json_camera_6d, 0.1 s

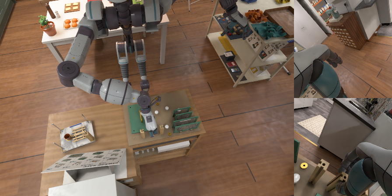R 33 212 1142, 4 52 85, 20 83 -52, 24, tips 21 36 153, 34 80 155, 9 80 155. L 604 -436 1171, 5 51 86, -96 -21 18, 119, tips 22 14 152, 30 -130 154, 6 -130 154. Base. Camera 1210, -4 -52 -86
{"right": {"position": [0.033, 0.212, 1.142], "rotation": [0.979, -0.192, 0.072, 0.201, 0.832, -0.516], "gripper": 0.024, "thumb": [0.021, 0.036, 0.153], "index": [0.034, 0.080, 0.155], "middle": [0.009, 0.080, 0.155]}, "left": {"position": [0.604, -0.436, 1.171], "rotation": [-0.270, 0.833, -0.482, -0.962, -0.208, 0.180], "gripper": 0.119, "thumb": [0.022, 0.014, 0.152], "index": [0.030, -0.130, 0.154], "middle": [0.006, -0.130, 0.154]}, "base": [0.000, 0.000, 0.000]}

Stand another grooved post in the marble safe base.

{"right": {"position": [0.033, 0.212, 1.142], "rotation": [0.979, -0.192, 0.072, 0.201, 0.832, -0.516], "gripper": 0.020, "thumb": [0.021, 0.036, 0.153], "index": [0.034, 0.076, 0.155], "middle": [0.009, 0.076, 0.155]}, "left": {"position": [0.604, -0.436, 1.171], "rotation": [-0.270, 0.833, -0.482, -0.962, -0.208, 0.180], "gripper": 0.119, "thumb": [0.022, 0.014, 0.152], "index": [0.030, -0.130, 0.154], "middle": [0.006, -0.130, 0.154]}, "base": [0.000, 0.000, 0.000]}
